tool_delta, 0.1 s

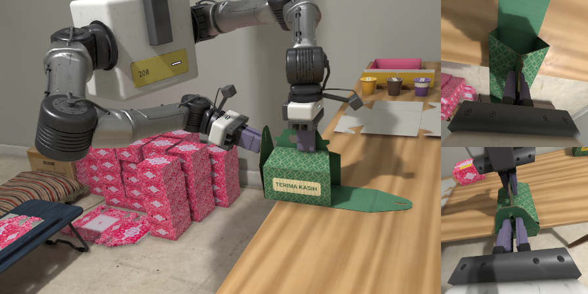R 47 387 960, 84 36 -40, -43 0 -90, 9. L 150 381 909, 0 100 0, -43 0 -90, 3. Base. Camera 1282, -4 38 93, 99 10 0

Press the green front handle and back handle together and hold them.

R505500511500498500501 L499500502500500500497
